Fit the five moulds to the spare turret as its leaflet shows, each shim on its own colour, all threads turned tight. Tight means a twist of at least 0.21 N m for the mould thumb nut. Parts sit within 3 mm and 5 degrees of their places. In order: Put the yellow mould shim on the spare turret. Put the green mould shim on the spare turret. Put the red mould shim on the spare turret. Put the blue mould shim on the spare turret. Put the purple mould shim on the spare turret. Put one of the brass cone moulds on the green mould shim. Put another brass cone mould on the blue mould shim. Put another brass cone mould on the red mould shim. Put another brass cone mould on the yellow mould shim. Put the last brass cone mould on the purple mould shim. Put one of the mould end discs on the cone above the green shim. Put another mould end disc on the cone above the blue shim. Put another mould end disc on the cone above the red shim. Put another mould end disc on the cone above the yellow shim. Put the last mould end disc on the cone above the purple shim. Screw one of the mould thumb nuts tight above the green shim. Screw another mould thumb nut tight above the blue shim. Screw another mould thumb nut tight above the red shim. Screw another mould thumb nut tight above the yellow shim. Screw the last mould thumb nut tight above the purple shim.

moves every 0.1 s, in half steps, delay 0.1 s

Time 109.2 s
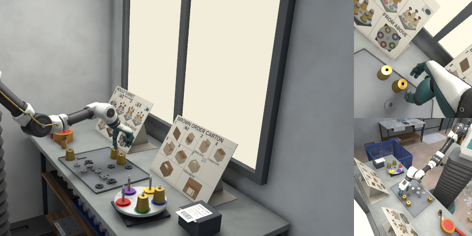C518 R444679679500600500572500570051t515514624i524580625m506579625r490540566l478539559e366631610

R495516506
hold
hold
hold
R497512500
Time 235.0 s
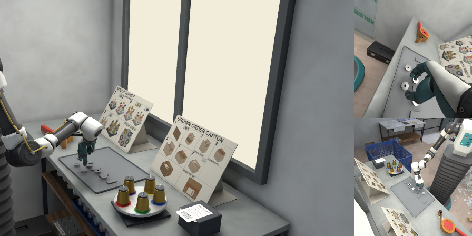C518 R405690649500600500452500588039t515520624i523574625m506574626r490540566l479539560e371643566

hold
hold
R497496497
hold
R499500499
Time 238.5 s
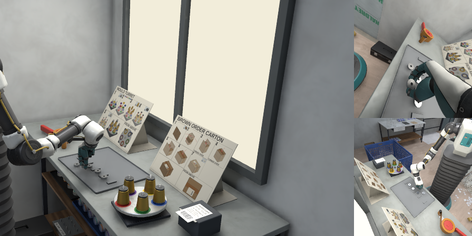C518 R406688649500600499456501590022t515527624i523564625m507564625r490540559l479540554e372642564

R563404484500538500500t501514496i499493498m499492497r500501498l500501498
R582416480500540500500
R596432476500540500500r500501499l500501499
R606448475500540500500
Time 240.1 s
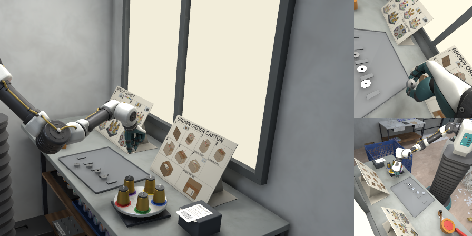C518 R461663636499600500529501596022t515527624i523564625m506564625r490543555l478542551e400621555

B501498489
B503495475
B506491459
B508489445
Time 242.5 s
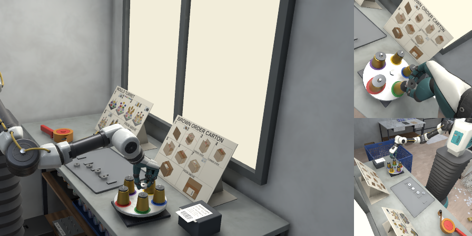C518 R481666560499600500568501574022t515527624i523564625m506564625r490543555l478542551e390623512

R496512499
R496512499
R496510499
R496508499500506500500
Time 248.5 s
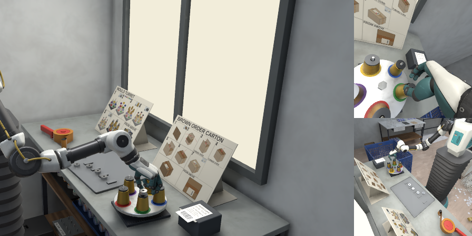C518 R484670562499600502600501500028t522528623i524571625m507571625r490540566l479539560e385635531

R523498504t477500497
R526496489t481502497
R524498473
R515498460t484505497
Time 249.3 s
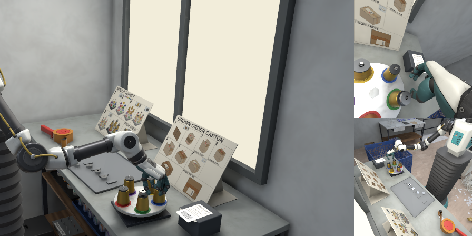C518 R491671558499600501600501500028t500528621i524571625m507571625r490540566l479539560e389632530

R465496503t515496503
R470496519t515497502
R477496525
R487498521t508499501
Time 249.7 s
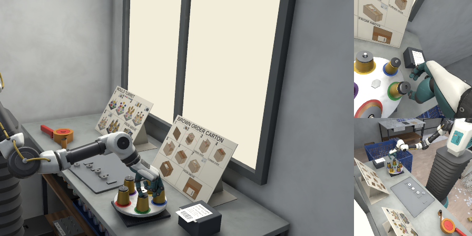C518 R485670557499600501600501501033t508523624i524571625m507571625r490540566l479539560e385633526

Rt509501501
Rt508503500
Rt507504500
Rt506506499
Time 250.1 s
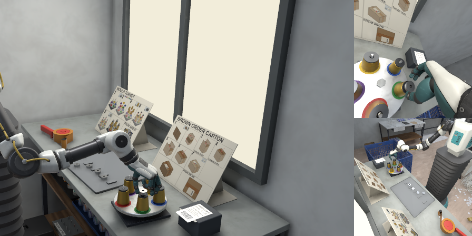C518 R483671560499600501600501501038t515518625i524571625m507571625r490540566l479539560e384634528

hold
Rt503507499
R499496501t502508499
hold
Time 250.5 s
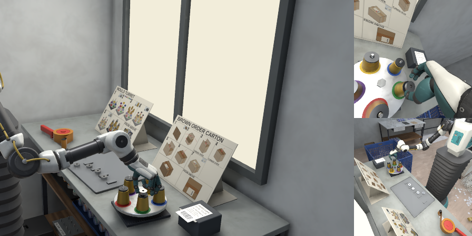C518 R483671560499600501600501501037t517519625i524571625m507571625r490540566l479539560e384634528

R500496508t501509499
R507496519
R515496525t501510499
R525496520t500510499
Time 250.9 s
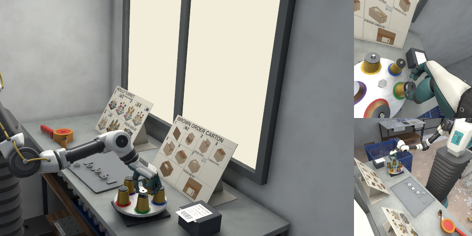C518 R484671561499600501600501501037t517519625i524571625m507571625r490540566l479539560e384635529

R529496504t499510499
R528494487t498508499
R518496474t497506499
R508496464t495503499
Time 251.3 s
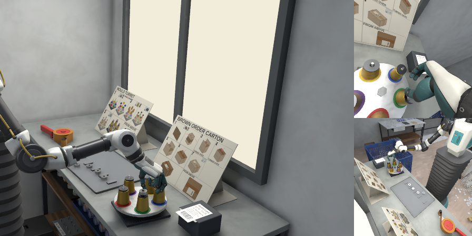C518 R490670563499600501600501501028t520528624i524571625m507571625r490540566l479539560e389633534

R494498462t494499500
R480498466t493495500
R469500478t493491501
R464500492t495488502
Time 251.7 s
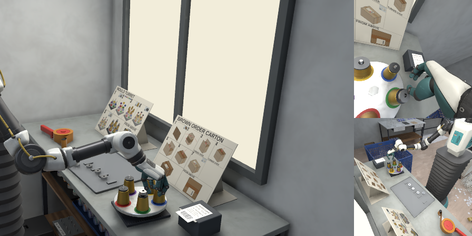C518 R490670557499600501600501501022t516535622i524571625m507571625r490540566l479539560e388632529

R466500507t498485502
R471500523t501485502
R483500533t504489502
R495498541t506493501
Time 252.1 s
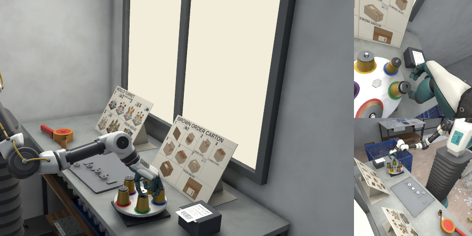C518 R484670557499600501600501501034t508522623i524571625m507571625r490540566l479539560e384634526

R510496533t505498501
R524498521t504502500
R531498501t502506500
R530498487t500507499
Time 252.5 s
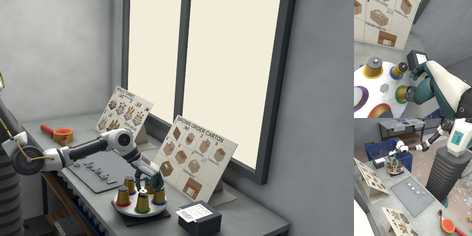C518 R486670564499600501600501501041t515515625i524571625m507571625r490540566l479539560e386635534

R521496471t498507499
R511496458t496508499
R493496454t492506499
R476498457t490501500
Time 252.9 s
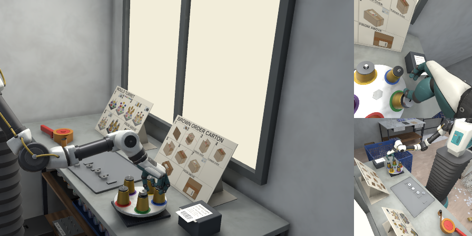C518 R492670560499600501600501501029t521527624i524571625m507571625r490540566l479539560e389632531

R463500472t491496500
R456500490t494492501
R460498512t499493501
R469498529t503496501
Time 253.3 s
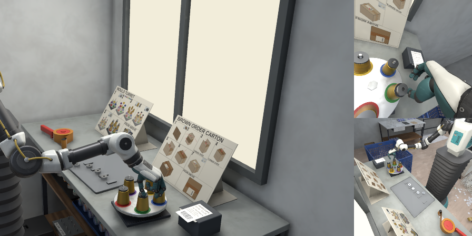C518 R486670555499600501600501501031t511525623i524571625m507571625r490540566l479539560e384633524

R485498538t504498501
R499498540
R516496533t504502500
R528496523
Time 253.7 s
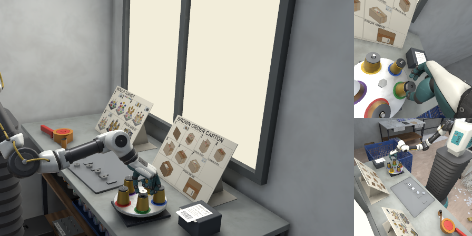C518 R483671561499600501600501501037t512519625i524571625m507571625r490540566l479539560e384635529

R526496510t503505499
Rt501505499
R500498497
R496496499t498501500
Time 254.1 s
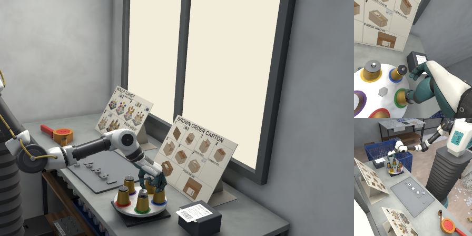C518 R488671565499600501600501501033t517523624i524571625m507571625r490540566l479539560e387634535

Rt498499500
R499496499
R511498488t497498500
R519498476
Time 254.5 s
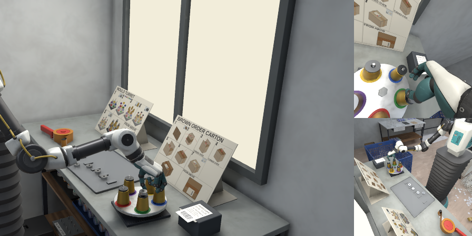C518 R488670565499600501600501501033t517523624i524571625m507571625r490540566l479539560e387634535

R514498464
R502498456t493501500
R486498453t490500500
R470500462t489495501
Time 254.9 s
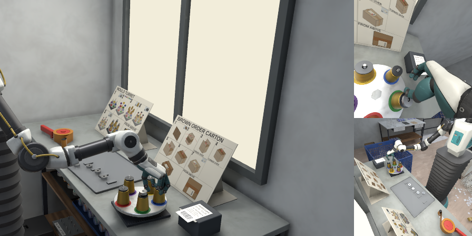C518 R492670560499600502600501501029t521527623i524571625m507571625r490540566l479539560e389632532

R458502481t492491501
R456498501t496490501
R464496522t502497500
R478498534t504501500
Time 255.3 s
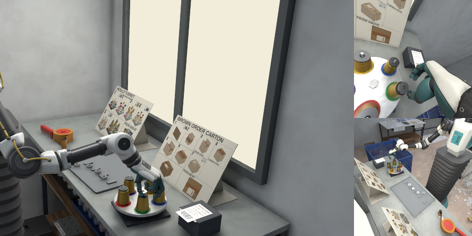C518 R485670556499600501600501501036t510521624i524571625m507571625r490540566l479539560e384633525

R493498537t504502500
R509496535t504502500
R523496526t504503500
R532496515t504505500
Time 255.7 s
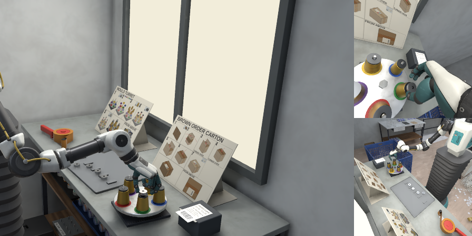C518 R484671563499600501600501501038t513518625i524571625m507571625r490540566l479539560e385635533

R534496495t502507499
R527496479
R516498464t498504499
R502498456t495502500
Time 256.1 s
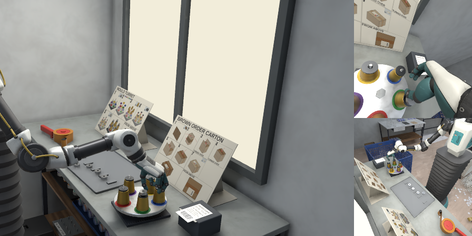C518 R491670563499600501600501501032t521524624i524571625m507571625r490540566l479539560e390632534

R484498458
R468500463t491496501
R458500484t494493501
R455500500t494488502
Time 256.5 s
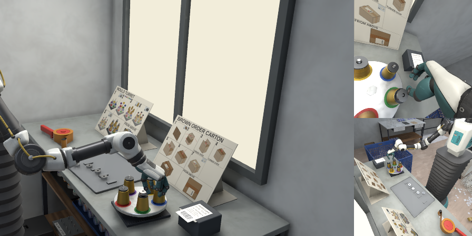C518 R489670556500600501600500501023t516533623i524571625m507571625r490540566l479539560e387632526

R463498520t497489501
R470498530t501491501
R476496524t502495501
R479496508500490500500t503500500
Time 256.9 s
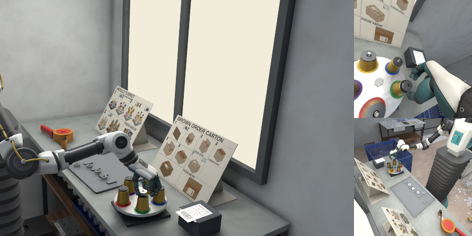C518 R483670559499600501600501501036t511520624i524571625m507571625r490540566l479539560e383634526

R486498498500452500500t503503500
R493498496500414500500
R497496497500398500500t501503500
R497496497501402499500t501502500
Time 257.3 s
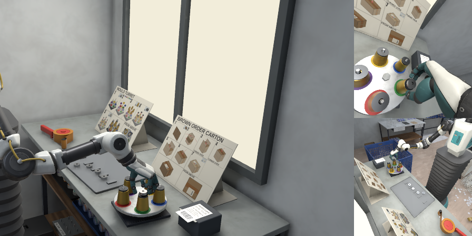C518 R481671560498600500596501529036t514520625i524571625m507571625r490540566l479539560e383632519

R497494500501406499500
R496494499501406499500
R497492500501408499500
R497494500503434500500
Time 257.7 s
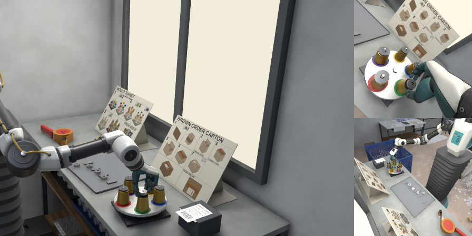C518 R481671560499600499559502581034t515522625i524571625m507571625r490540566l479539560e391623514

hold
R493496499500492500500
hold
hold
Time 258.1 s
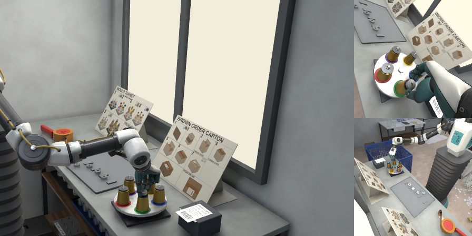C518 R481670560499600500532501595034t515522625i524571625m507571625r490540566l479539560e396620518

R497498497t500510500i500491500m500491500
R498498496t500505499i500498500m500499500
Rt501516496i499493498m499493498r500500498l500500498
R497498497500506500500t503526490i498489496m499488495r500500497
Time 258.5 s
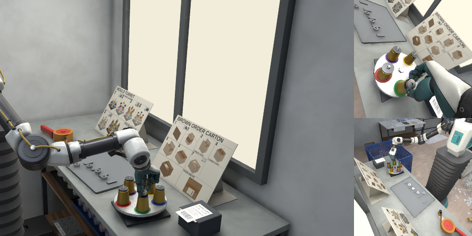C518 R481670560499600500532501595025t515527624i524567625m507568625r490540566l479539560e397620518

R497498497500536500500t503533486i498484494m499484493r500500497l501500497
R497496497499568499500t503531487r500500497
R497496500499588499500t504532487i498483495m499484494r500500497l501501497
R499496499500594497500r500500497
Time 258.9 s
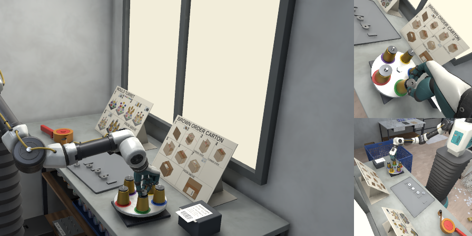C518 R481671559498600499558502581020t513531623i524565624m506566624r490540562l479539556e390623513

R499496499501594499500r500500497l500500498
R500496497500600500500t510532486r500500497l500500498
R500496497499608499500
R499496499497614500500t512532486r500501498l500501498
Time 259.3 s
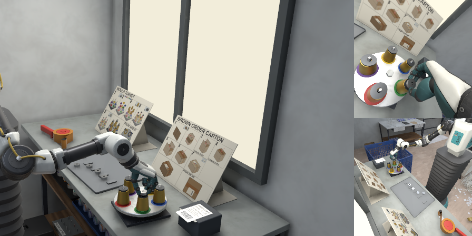C518 R481671560498600501592501539019t509531623i525564625m505565624r490540559l479540554e384630517

R497496497497618500500
R497496500499622501500t515532486i496485494
R497496500497624500500t518531486i495483493r499501499l500501499
R496494499497596500500
